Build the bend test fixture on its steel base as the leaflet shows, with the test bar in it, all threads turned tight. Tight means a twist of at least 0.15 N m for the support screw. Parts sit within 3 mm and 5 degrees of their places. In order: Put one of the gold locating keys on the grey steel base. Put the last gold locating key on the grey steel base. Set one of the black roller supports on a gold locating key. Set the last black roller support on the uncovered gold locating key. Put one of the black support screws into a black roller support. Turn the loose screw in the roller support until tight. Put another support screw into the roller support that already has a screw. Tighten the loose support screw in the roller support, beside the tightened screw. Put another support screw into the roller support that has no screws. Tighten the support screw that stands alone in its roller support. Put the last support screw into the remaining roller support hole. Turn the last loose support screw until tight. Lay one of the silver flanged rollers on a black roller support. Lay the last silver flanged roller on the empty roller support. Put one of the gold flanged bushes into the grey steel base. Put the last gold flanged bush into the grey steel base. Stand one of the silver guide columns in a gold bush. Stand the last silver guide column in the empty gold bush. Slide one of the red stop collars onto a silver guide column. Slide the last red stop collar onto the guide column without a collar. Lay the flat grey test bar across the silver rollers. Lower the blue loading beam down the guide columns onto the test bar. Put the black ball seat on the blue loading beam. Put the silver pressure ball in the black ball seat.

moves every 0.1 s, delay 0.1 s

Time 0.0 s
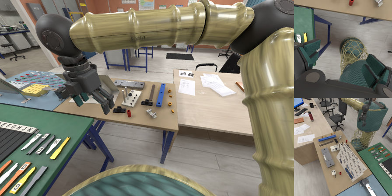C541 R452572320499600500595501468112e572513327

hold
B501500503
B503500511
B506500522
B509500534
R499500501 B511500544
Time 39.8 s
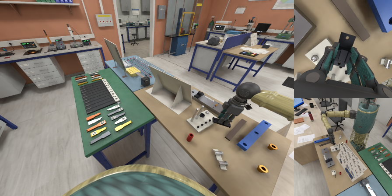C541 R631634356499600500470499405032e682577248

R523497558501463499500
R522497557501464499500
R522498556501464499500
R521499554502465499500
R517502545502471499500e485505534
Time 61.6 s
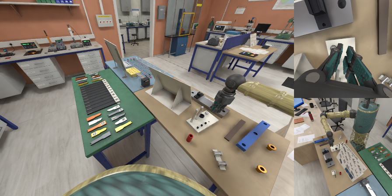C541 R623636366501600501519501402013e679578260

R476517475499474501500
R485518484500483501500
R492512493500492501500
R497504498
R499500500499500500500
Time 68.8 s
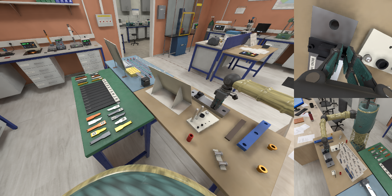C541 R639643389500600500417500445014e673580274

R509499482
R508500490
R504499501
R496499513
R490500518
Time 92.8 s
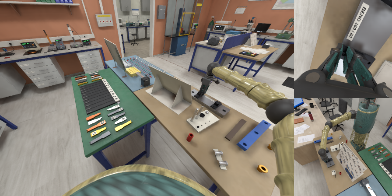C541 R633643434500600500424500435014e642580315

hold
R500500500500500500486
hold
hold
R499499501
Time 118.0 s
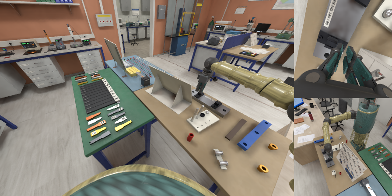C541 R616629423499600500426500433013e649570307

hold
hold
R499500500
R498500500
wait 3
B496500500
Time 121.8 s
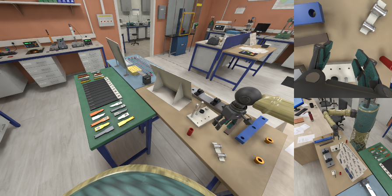C541 R617634336501600501400501491065e684573238

R474512451499511501500
R479511460499509501500
R485508471499506500500
R492505485499503500500
R497502495
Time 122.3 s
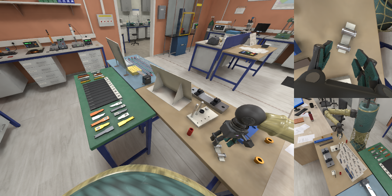C541 R606640315501600501400501507065e685575226

hold
hold
R500510500499501500494
R501520500e500509502
R500523500e500511502
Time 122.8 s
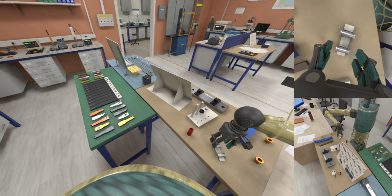C541 R606645315500600500400500509058e686577226

R500519501
R499511500500500500500
R499503500
hold
hold
R500500500500500500460
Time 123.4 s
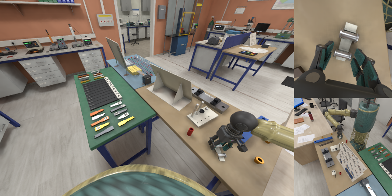C541 R606650315500600499400500509059e686579227

R500500500500500500460
R500500500500500500460
R499499500500500500460
R499499500500500500490
R499500500500500500490
R500500500500500500490
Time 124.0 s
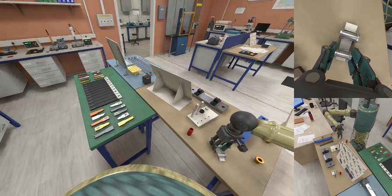C541 R606650315500600500400500509042e686579226

hold
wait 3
R500487503
R502475508500499500500
R508476523500496500500
R515484540500493500500
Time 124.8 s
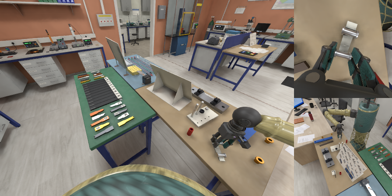C541 R607643318500600500400500507042e686577227

R519489551500492500500e495495533
R521490556500491499500e495496535
R521490557501491499500e493497537
R521490558501491499500
R520491558501491500500
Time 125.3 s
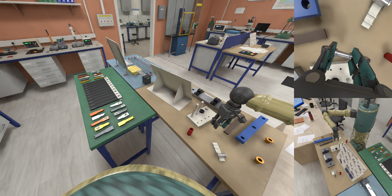C541 R620637349500600498401499489042e682573248

R518491559501490500500
R515492559502490499500e486497542
R512493560502491499500e484498543
R508494561501491499500e481498545
R506494561501491499500e477499549
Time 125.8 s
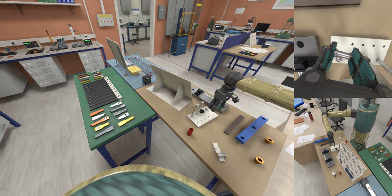C541 R628633382499600499404499472042e673571272

R503495562501491499500
R500496562502490499500
R498497562502490499500
R498497562501491499500
R498497562501491498500
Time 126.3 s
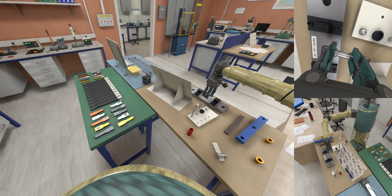C541 R629631416499600498411498455042e656570300

R497498559502491498500e456505548
R497502547502493499500
R498507534502495499500
R500506518
R500502505501499499500
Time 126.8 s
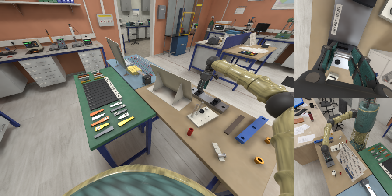C541 R628632437499600499416499445042e639573317

R500499500
hold
R499500500
R500501499
R500503498
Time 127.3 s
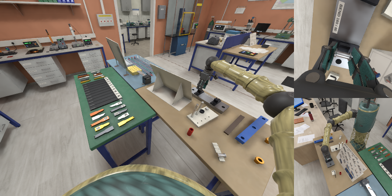C541 R628633438500600500416500445042e638573318

R500504498500499500500
R500504499
R500503500
R500504500
R499504499
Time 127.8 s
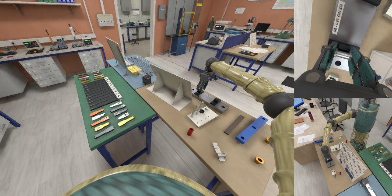C541 R628635438500600500417500444042e638574318

R499504499
hold
R500500500
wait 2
R499500500500500500516
hold
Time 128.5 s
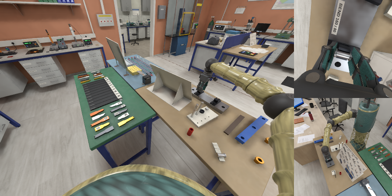C541 R628636437500600500417500444042e638575318

hold
hold
hold
hold
R500486499
R500473497
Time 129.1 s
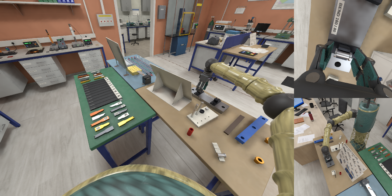C541 R628636437500600500417500444059e638575318

R500472488500502500500
R499480477500503500500
R501491462500505500500
R502499449500507500500
R501503442500508501500e542502454
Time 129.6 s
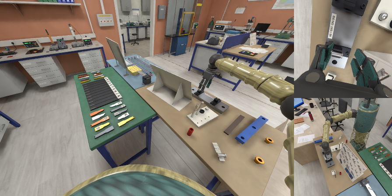C541 R628626427501600500414501448059e648568309

R500505441499508501500
R500506441499508501500
R500505441499508501500
R499505441498508501500
R497505442498508501500e524505454
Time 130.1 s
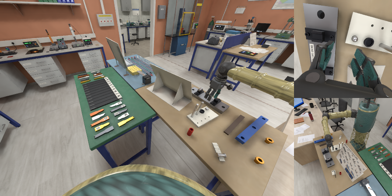C541 R629628393501600501407501463059e671568277

R495505442499509501500e522508454
R493505442499509501500
R490505441498508501500
R488505442498508501500
R486506443499508500500
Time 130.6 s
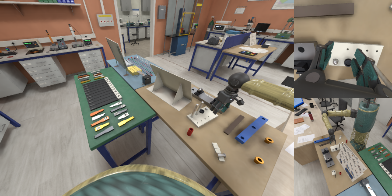C541 R625631361500600501402500479059e681570252

R484506444499508500500e510506460
R481506445499508501500e508507462
R480507445498508501500e506507465
R480507445498508501500e505507465
R479508445499508501500e504507464
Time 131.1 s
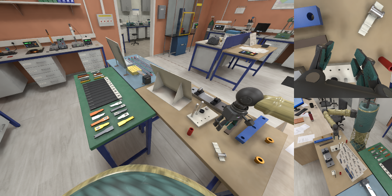C541 R617633334501600501400501492059e684572235

R480509446499508500500e504507464
R481511448499508500500
R484511458499506501500
R488509470499504501500
R493505485
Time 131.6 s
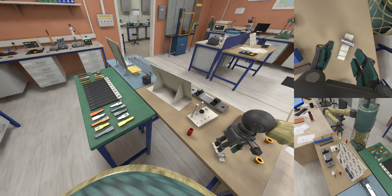C541 R607640306500600501400500506059e686577216

R498502496
hold
hold
R499509500
R499519500
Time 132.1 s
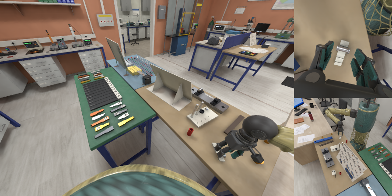C541 R605641303500600500400500508059e686578214

R500522500
R500519500
R499511499
R499503500
R499500500
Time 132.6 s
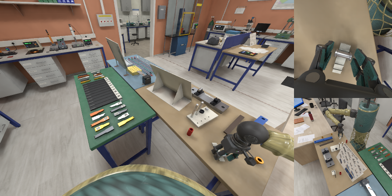C541 R605651302500600500400500508059e686580215

hold
R500500500500500500460
R500499500500500500460
R499499500500500500460
R499500500500500500460
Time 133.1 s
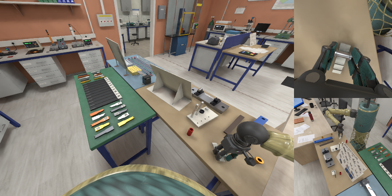C541 R605651302500600500400500508042e686580214

R500500500500500500490
R500500500500500500490
R499500500500500500490
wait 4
R501487504
R504476510500498500500
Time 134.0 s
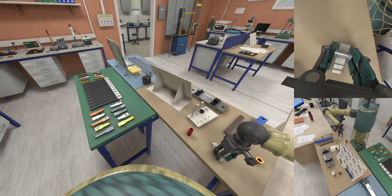C541 R605649303500600500400500508042e686579215

R510477524500495500500e499496514
R517484539500493499500
R521487550500491499500
R522488554500490500500
R522488554500490500500
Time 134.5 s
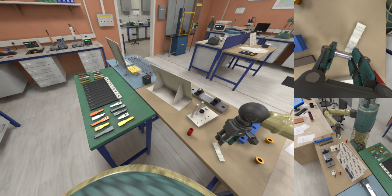C541 R613640321500600499400500496042e685576224

R523489555501490499500e496494534
R524490555501490499500e495497534
R524490555501490499500
R523492554501490499500
R523493555501489499500
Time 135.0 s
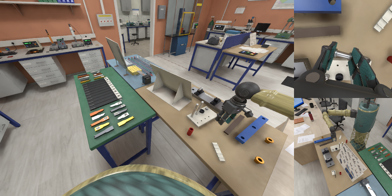C541 R627634351499600499403499477042e683572243

R524494556501489499500e490498536
R524495556501490499500e488500538
R523496555501490499500e486500539
R523495555502490499500
R523496555502490499500
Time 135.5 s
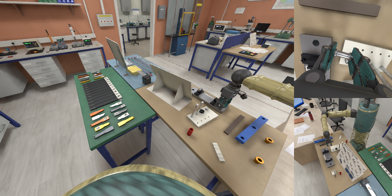C541 R641631384499600499410499456042e674570270

R522499553501490499500
R518504543501492499500
R513507530501494498500
R507505515
hold
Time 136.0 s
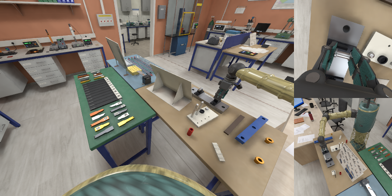C541 R650632404500600499417499445042e666571285

R500500500501500500500
hold
hold
R499501499
R499502499500501500500
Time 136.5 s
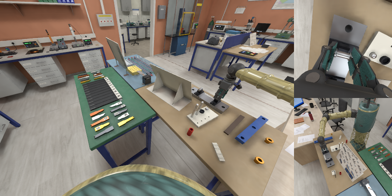C541 R650633404500600500417500445042e666571285

R500504500
R500504500
R499504500
R499503500
R499503500
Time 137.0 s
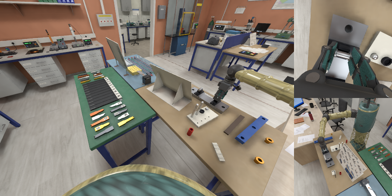C541 R650635404500600500416500446042e666572286

R499503500
R499502500
hold
hold
R500500500500501500516
hold
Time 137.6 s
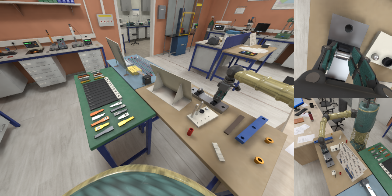C541 R650636404500600500416500446043e666572286

hold
R499500499
hold
hold
hold
R499488500e500499500
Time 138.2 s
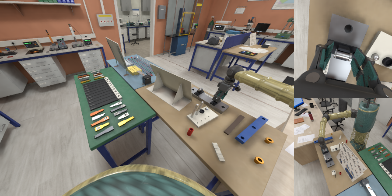C541 R650637404500600500416500446059e666572285

R499477500
R499474500
R499478500
R500487501
R500496500
